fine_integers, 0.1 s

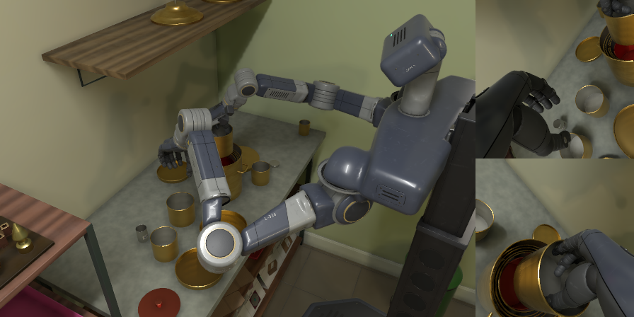R 617 30 239, -3 -10 -99, 92 38 -6, 49, tips 7 11 126, 20 92 128, 4 59 125, -12 91 128, -28 61 109. L 539 269 289, 0 0 -100, -97 24 0, 43, tips 15 -18 124, 21 -75 125, 4 -76 125, -12 -76 122, -28 -78 110. Base. Camera -154 879 970, 51 -63 -58, -78 -62 -1
61670,2995,23897,17313,25802,-1484,4944,651,1098,12614,2019,9211,12786,408,5873,12498,-1165,9128,12844,-2783,6114,10911,53877,26898,28885,19322,-24765,38,4293,1498,-1766,12407,2113,-7522,12499,386,-7597,12527,-1239,-7626,12163,-2772,-7840,10959,0,0,0

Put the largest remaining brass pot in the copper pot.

61672,2940,21552,17316,25798,-1503,9526,1058,-2936,11407,2268,10358,12513,407,5944,12515,-1709,11246,12229,-2778,6110,10913,53877,26906,28881,19327,-24771,30,4336,1484,-1738,12410,2111,-7541,12502,387,-7615,12532,-1242,-7666,12160,-2777,-7873,10961,0,-3,0
